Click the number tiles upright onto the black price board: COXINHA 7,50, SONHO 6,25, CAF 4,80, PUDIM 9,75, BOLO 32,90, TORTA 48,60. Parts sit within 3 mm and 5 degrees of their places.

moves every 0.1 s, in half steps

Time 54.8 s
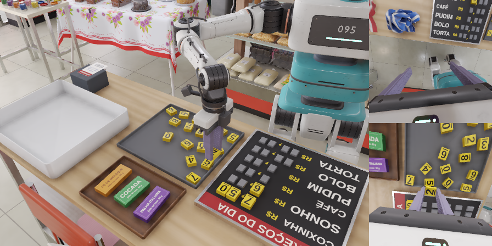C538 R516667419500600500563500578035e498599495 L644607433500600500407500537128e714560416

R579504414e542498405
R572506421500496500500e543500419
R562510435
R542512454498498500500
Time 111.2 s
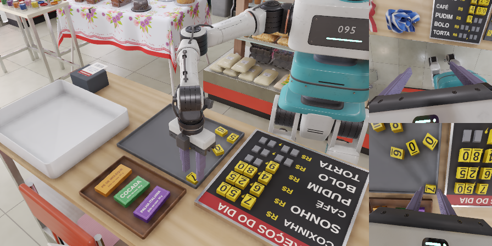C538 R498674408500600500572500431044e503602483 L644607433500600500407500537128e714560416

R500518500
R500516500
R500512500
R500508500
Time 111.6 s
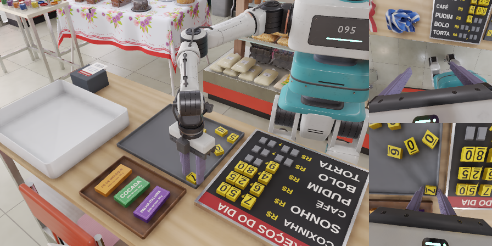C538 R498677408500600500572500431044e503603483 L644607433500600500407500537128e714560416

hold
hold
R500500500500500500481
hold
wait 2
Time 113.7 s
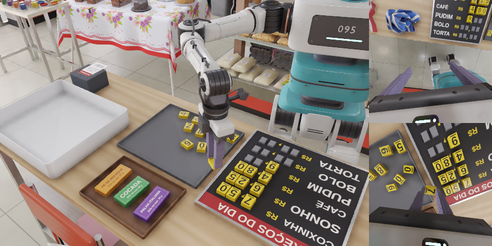C538 R514665412500600500534500406035e501598486 L644607433500600500407500537128e714560416

R592500526500576498500e500500500
R592502524502576498500e503502494
R592506522502574498500e508504483
R584508521502568498500e509502481
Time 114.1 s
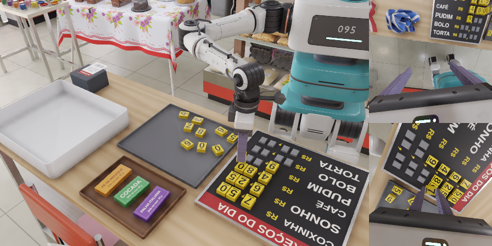C538 R537665418500600500471500404035e502598485 L644607433500600500407500537128e714560416

R569510519502558498500
R548512514500542500500
R529514508500526500500
R512514502
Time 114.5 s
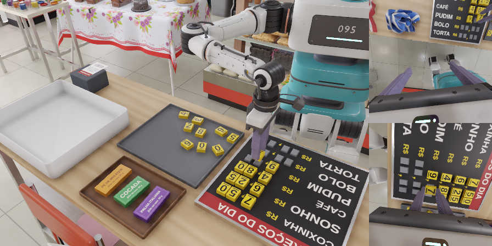C538 R549668421500600500441500419035e504599482 L644607433500600500407500537128e714560416

R504514499
hold
R500502500500502500500
hold
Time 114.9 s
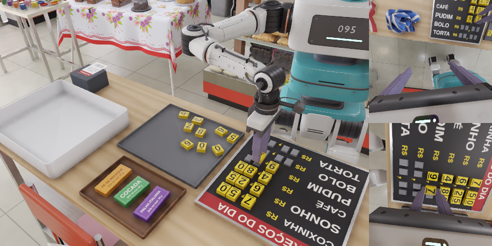C538 R549670421500600500440500420035e504600481 L644607433500600500407500537128e714560416

hold
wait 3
R498508500
R496516501
R496518501
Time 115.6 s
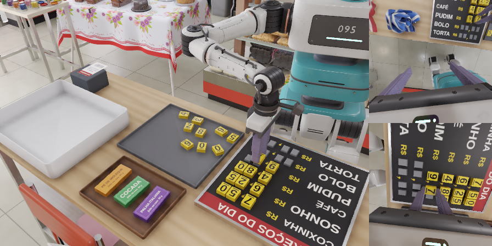C538 R549672422500600500440500420035e504601481 L644607433500600500407500537128e714560416

R498516500
R500516500
R500516500
R500520500
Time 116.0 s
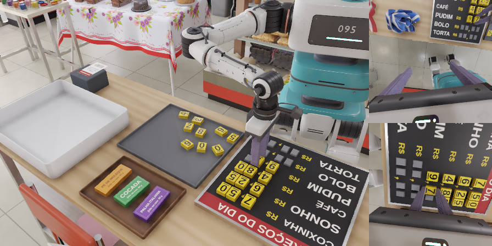C538 R549674422500600500440500420035e504602482 L644607433500600500407500537128e714560416

R500526500
R498532500
R498536502
hold
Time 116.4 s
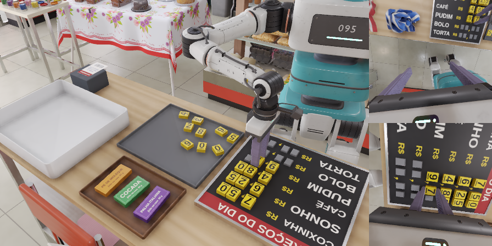C538 R549675421500600499440499420035e504603482 L644607434500600500407500537128e714560416

R498532502
R498520500
R498508500
R498502500
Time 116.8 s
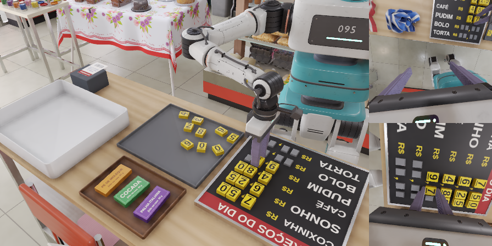C538 R549675421500600500440500420035e504603482 L644607433500600500407500537128e714560416

R498496500
R498494500
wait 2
R498496500502498500510
R498500500502498500506
hold
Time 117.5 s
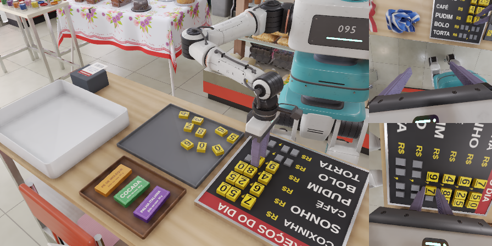C538 R549675422500600500440500420036e504603482 L644607433500600500407500537128e714560416

hold
hold
R502500500500500500500
hold
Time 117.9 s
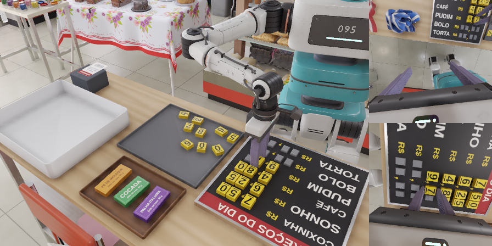C538 R549675422500600500440500420041e504603482 L644607433500600500407500537128e714560416

R500500500
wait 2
R500492500
R500486500
R500482500
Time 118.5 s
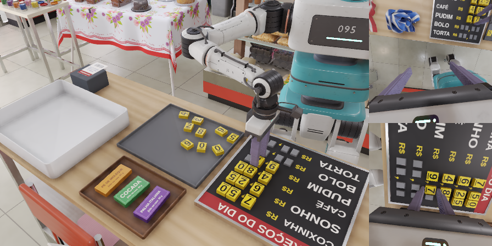C538 R549673422500600500440500420041e504602482 L644607433500600500407500537128e714560416

R498480502500500500503
R495480511e493482509
R489484524e489484522
R480486543500502500500
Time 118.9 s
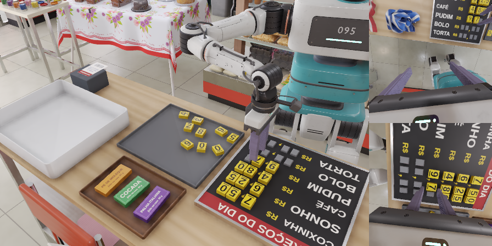C538 R548669424500600500440500420044e502599484 L644607433500600500407500537128e714560416

R470490563500504500500
R463496580500504500500
R458498589502504500500
R459504584502504500500
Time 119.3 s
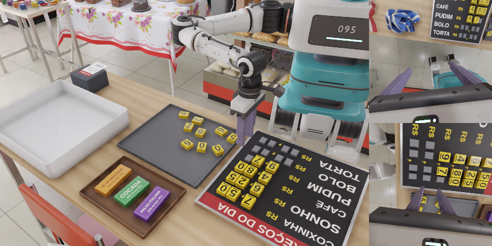C538 R540668441500600499437500422044e496599502 L644607433500600500407500537128e714560416

R466510573502504500500
R477516552
R486518530
R494516513
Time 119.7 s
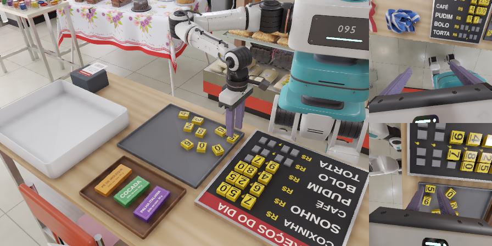C538 R534671453500600500436500423044e494600516 L644607433500600500407500537128e714560416

R498512502
R500508500
hold
hold
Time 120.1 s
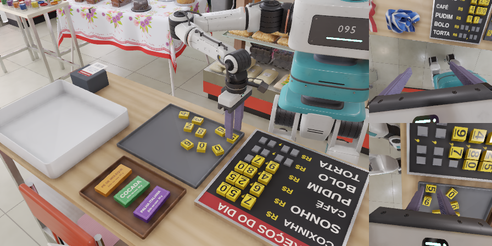C538 R534673453500600500436500423044e494600516 L644607433500600500407500537128e714560416

hold
hold
R498508498
R496516499
R498524500
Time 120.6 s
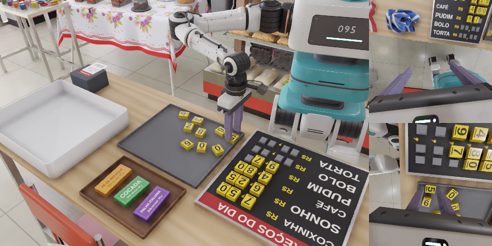C538 R533675453500600500436500423044e494601516 L644607433500600500407500537128e714560416

R500526502
R500520502
R500512500
hold
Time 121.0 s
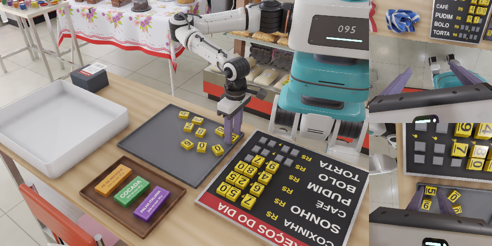C538 R533679453500600500436500423044e494602516 L644607433500600500407500537128e714560416

hold
R500500498500500500481
hold
R500500500
hold
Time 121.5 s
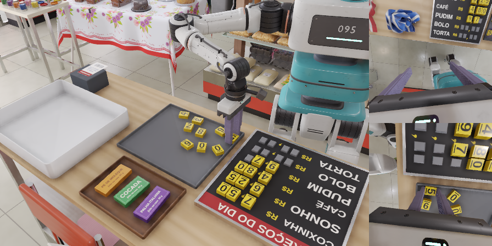C538 R533679453500600500436500423035e494602516 L644607433500600500407500537128e714560416

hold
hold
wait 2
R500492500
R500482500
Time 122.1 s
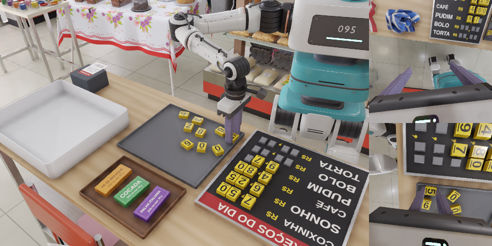C538 R533678453500600500436500423035e494602516 L644607433500600500407500537128e714560416

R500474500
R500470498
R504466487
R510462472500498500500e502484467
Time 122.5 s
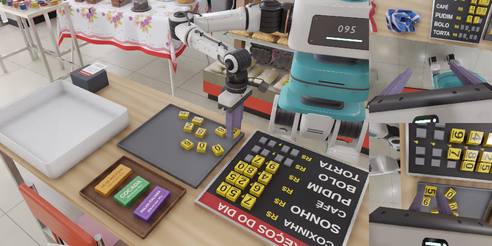C538 R534671451500600500436500423036e494601515 L644607433500600500407500537128e714560416

R521468445500496500500e506484439
R527480420500496500500
R530494409500496500500
R530506413498496500500
